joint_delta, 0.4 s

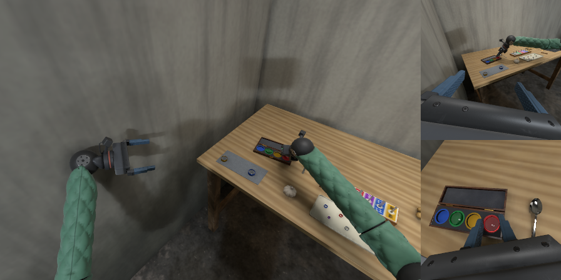R joints 26 35 -29 93 -160 67 37, 895 -366 50, 63 -9 -77, -14 -99 0, 34. L joints 4 14 15 117 85 -81 110, 672 266 236, 44 -88 -19, -88 -38 -29, 110. Torso joints 797. Camera 146 3 765, 76 4 -65, 5 -100 0

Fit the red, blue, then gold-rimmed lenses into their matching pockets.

R501497499496498498500490
